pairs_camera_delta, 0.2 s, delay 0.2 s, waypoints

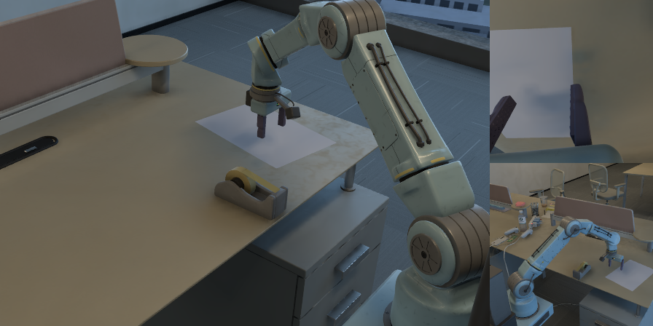R 41 -72 1633, -5 86 50, -60 37 -70, 72. Base. Camera 827, 6 -86 -50

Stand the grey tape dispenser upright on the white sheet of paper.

position x=-6 y=+22 z=-94 rotation rx=+0.1 ry=-0.2 rz=+0.2 | base forward=+0 left=-1 turn_left=+0.0
